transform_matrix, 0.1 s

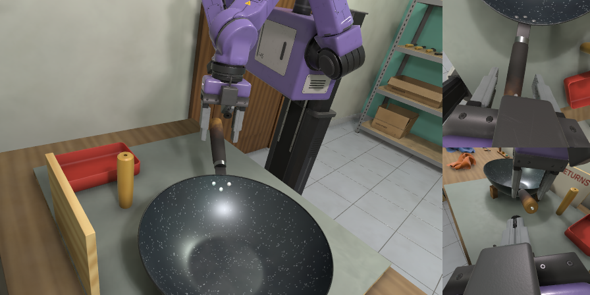R 405 246 174, 35 88 -33, 92 -25 30, 4. L 478 357 162, 3 13 -99, 96 -27 0, 60. Base. Camera 758 858 463, -44 -75 -50, -90 41 16
right matrix: -0.177 0.920 0.349 0.405 0.410 -0.254 0.876 0.246 0.895 0.298 -0.332 0.174; gripper: 0.004
left matrix: 0.266 0.963 0.034 0.478 0.954 -0.268 0.134 0.357 0.138 -0.004 -0.990 0.162; gripper: 0.060
base: 0.000 0.000 0.000

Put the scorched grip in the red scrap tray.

right matrix: -0.147 0.875 0.461 0.364 0.435 -0.362 0.825 0.249 0.889 0.321 -0.327 0.158; gripper: 0.000
left matrix: 0.266 0.963 0.036 0.475 0.954 -0.268 0.131 0.349 0.136 -0.001 -0.991 0.146
